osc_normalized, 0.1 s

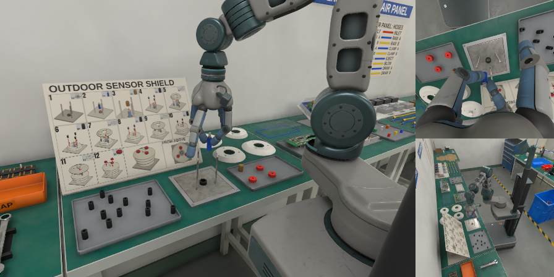R 429 164 147, 0 0 -100, 75 66 0, 8, tips 0 -12 157, 97 0 156, 0 15 157, -97 0 156. Base. Camera -136 396 411, 85 -34 -40, -35 -94 5

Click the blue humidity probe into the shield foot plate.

[0.002, 0.021, -0.113, 0.000, 0.000, 0.000, 1.00, 0.000, 0.000, 0.000, 0.000, 0.000, 0.000, 0.000, 0.000, 0.000, 0.000, 0.000, 0.000, 0.000, 0.000, 0.000]
